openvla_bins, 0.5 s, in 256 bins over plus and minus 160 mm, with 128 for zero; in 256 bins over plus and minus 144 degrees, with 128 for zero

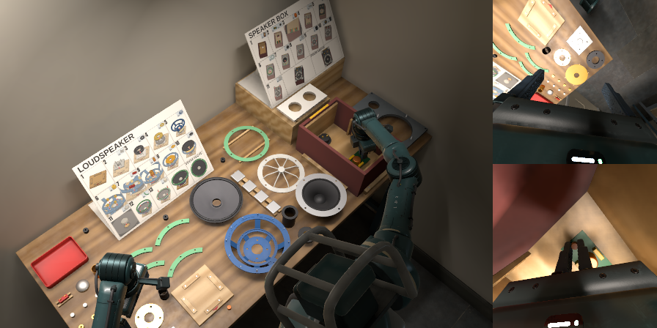R 432 -38 1749, 18 55 82, 25 78 -58, 12. L -265 337 1137, 0 58 81, -24 79 -57, 110. Base. Camera 1430, 0 -59 -81

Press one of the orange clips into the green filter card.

128 132 133 128 128 128 0 128 128 128 128 128 128 255 128 128 128
